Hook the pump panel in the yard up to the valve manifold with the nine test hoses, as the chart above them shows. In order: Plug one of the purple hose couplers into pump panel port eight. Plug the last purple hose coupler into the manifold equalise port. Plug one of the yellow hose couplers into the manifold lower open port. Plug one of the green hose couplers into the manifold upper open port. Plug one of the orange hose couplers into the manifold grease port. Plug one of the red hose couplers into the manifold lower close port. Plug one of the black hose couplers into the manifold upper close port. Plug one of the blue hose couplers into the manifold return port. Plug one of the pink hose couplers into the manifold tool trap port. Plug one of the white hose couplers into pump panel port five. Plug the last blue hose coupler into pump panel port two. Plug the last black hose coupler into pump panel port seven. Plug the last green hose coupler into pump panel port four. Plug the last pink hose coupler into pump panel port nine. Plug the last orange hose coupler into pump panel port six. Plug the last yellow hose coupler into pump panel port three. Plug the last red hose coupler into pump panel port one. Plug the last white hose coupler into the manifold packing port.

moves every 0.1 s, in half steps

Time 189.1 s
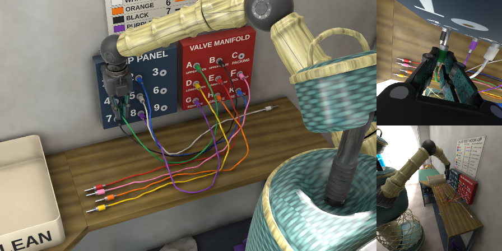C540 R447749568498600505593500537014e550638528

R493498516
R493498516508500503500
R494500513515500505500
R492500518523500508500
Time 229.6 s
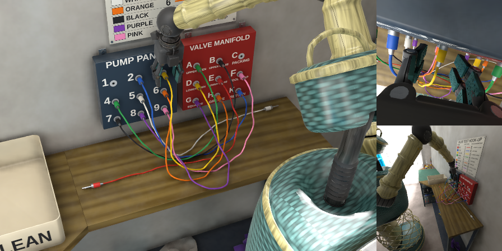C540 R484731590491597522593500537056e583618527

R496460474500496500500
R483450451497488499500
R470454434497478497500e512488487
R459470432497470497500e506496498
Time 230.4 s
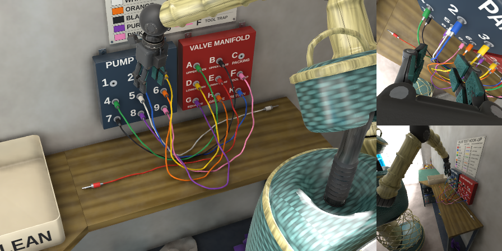C540 R470721567488598514574499567056e582617525

R444526444497462497500
R445532446497462497500e467534526
R448538449497462497500
R450544453497462497500
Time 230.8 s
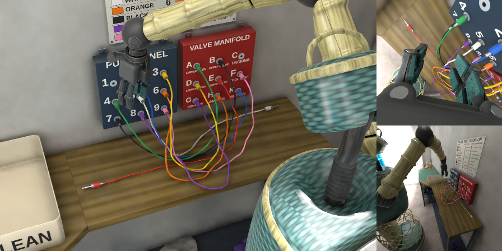C540 R458728556488599509552499585056e574623529

R449546455497462497500
R449552457497464497500
R453554462497464499500
R459558465499462498500e455552522
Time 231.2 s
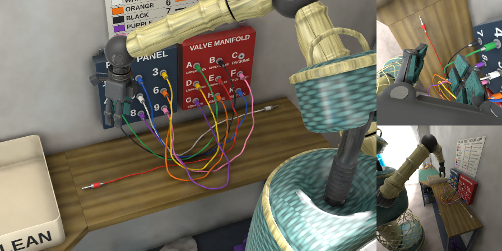C540 R447739547488599503526500596056e564633533

R459562466499462496500e455556522
R461566470499464496500e453556518
R464568473500464496500e454556515
R470570477501462497500
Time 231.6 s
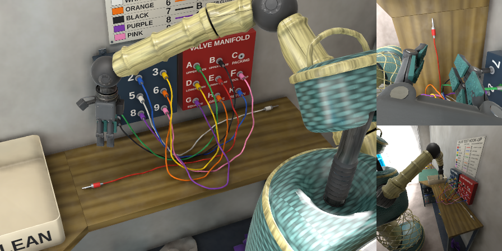C540 R439753540491600500499500600056e553645537

R472574478501462497500
R476578481500464496500
R480582486500466496500
R483586489499474498500e468560512
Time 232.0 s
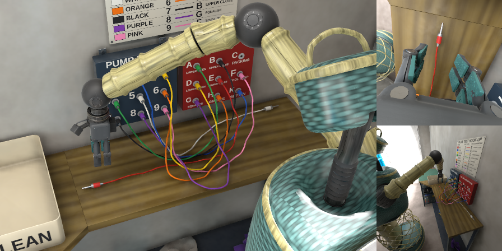C540 R434770536495600498471500596056e544658540

R489584494500484500500e472556511
R495570493e479542506
R497552497503498501500e486528503
R499526498e492514501
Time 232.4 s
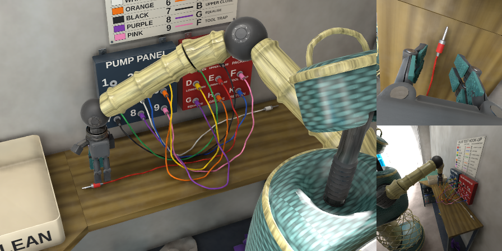C540 R432785535495600498464500593056e539668541

R502510499e498504501
R501500502
hold
hold
hold
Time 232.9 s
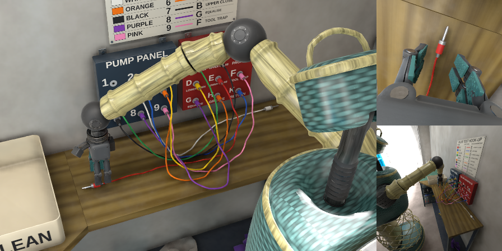C540 R432787535495600499464499593056e539669541

R499512498500502500472
R501524497500506500500
R500532496498506501500
R499530496498506501500
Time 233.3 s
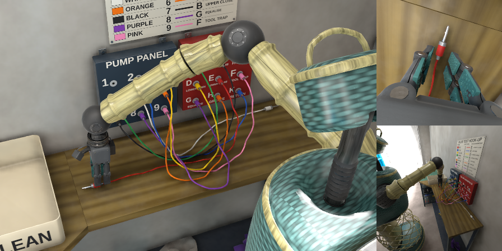C540 R432791535495600498467500594027e537670541

R499526498
R499522498
R500518500
R500512500
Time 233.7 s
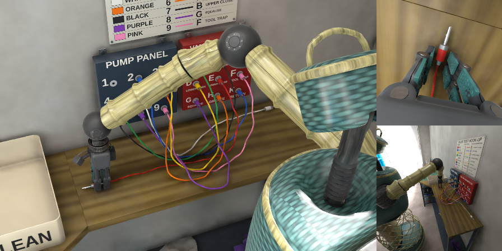C540 R432796534495600498468500595028e536673541

R500506500
hold
hold
R500504500500500500490
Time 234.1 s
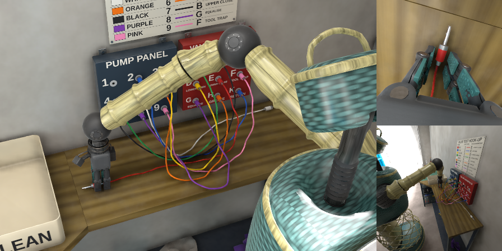C540 R432796535495600498468500595028e535673541

R500504500500500500490
R500504500500500500490
R500504500500500500482
hold
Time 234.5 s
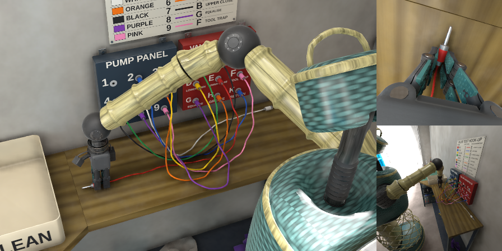C540 R432796535496600499468500595015e535673541

hold
hold
hold
R501480502
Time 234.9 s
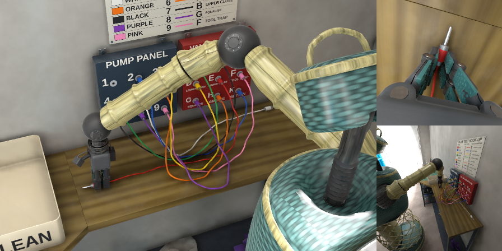C540 R432796535495600499468500595014e535673541

R501456504500504500500
R503436507500516500500e518462497
R504434509500526500500
R503438514500532500500
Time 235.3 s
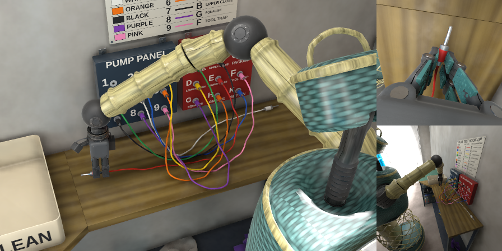C540 R432783536495600499482500598014e539666540

R503444514500536500500
R503444514500538500500
R501444515500538500500
R502446516500536500500e512468487
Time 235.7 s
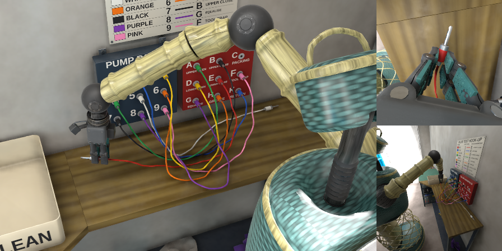C540 R433771540495600501510500600014e541656536

R502448516500536500500
R505446518499536498500
R505446518499538498500
R505448518500538500500
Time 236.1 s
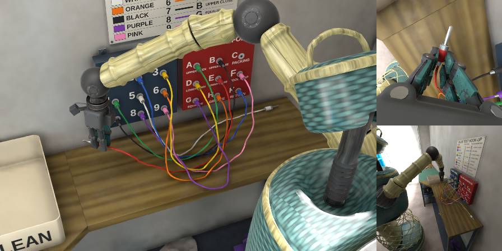C540 R434760544495600502537500593014e543649532

R505448519500536500500
R506446521500536500500e511470485
R508448521500536500500e509474486
R508450521500536500500e509474484
